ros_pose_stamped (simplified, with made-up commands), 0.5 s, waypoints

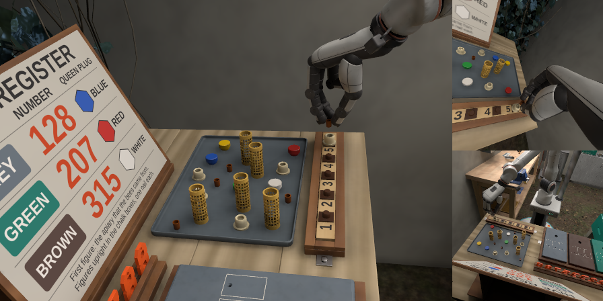R 537 -296 87, 7 -5 -100, 86 -50 9, 2, tips 21 54 176, 34 80 178, 9 75 177, -14 59 86, -31 57 78. Camera 479 542 498, 28 -82 -50, -96 -27 -9
pose: {position: {x: 0.5368, y: -0.2960, z: 0.0868}, orientation: {x: 0.867, y: 0.496, z: 0.020, w: 0.038}}
gripper: {position: 0.0023}
thumb: {thumb_x: 0.0209, thumb_y: 0.0537, thumb_z: 0.1757}
index: {index_x: 0.0337, index_y: 0.0800, index_z: 0.1778}
middle: {middle_x: 0.0088, middle_y: 0.0747, middle_z: 0.1770}
ring: {ring_x: -0.0138, ring_y: 0.0586, ring_z: 0.0862}
little: {little_x: -0.0307, little_y: 0.0572, little_z: 0.0784}

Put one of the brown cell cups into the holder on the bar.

pose: {position: {x: 0.5352, y: -0.2962, z: 0.0746}, orientation: {x: 0.866, y: 0.498, z: 0.018, w: 0.032}}
gripper: {position: 0.0001}
thumb: {thumb_x: 0.0220, thumb_y: 0.0556, thumb_z: 0.1757}
index: {index_x: 0.0332, index_y: 0.0774, index_z: 0.1770}
middle: {middle_x: 0.0088, middle_y: 0.0742, middle_z: 0.1767}
ring: {ring_x: -0.0139, ring_y: 0.0583, ring_z: 0.0862}
little: {little_x: -0.0302, little_y: 0.0572, little_z: 0.0784}
